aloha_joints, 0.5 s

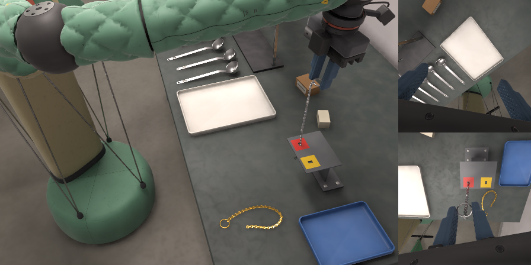R joints 97 -2 -88 47 97 -101 -18, 950 164 313, -10 -4 -99, 92 -39 -8, 23. L joints 111 59 -94 115 -75 98 -123, 677 298 377, 0 0 -100, 0 -100 0, 110. Torso joints 705. Camera 1171 -408 790, -49 48 -73, 75 65 -7
[1.933, 1.024, -1.635, 2.003, -1.306, 1.712, -2.149, 1.00, 1.696, -0.037, -1.531, 0.816, 1.685, -1.767, -0.307, 0.21, 0.705]

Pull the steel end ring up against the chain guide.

[1.932, 1.025, -1.636, 2.003, -1.307, 1.711, -2.150, 1.00, 1.620, 0.013, -1.583, 0.924, 1.640, -1.620, -0.261, 0.18, 0.706]
